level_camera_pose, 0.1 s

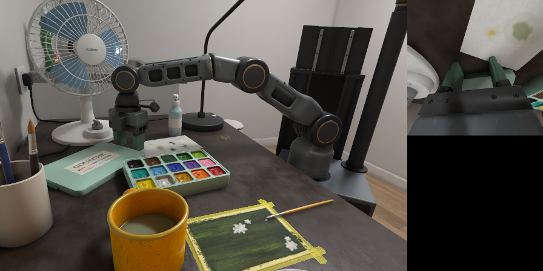R -196 285 655, 1 100 0, 91 -1 -41, 54. Camera 298, 2 35 94, 100 -7 0
R451571414501600500591499459054

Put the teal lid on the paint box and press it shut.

R451571414500600499591499459014
